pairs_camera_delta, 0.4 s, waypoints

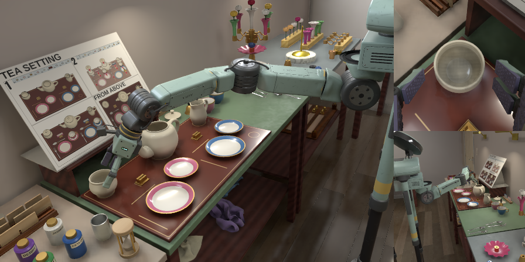R -263 126 990, -49 80 34, -17 -47 87, 96. Base. Camera 643, -9 -87 -49

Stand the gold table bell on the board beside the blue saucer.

position x=+9 y=-87 z=-32 rotation rx=+0.8 ry=+4.4 rz=-2.0 grip=-40 | base forward=+0 left=+0 turn_left=+0.0
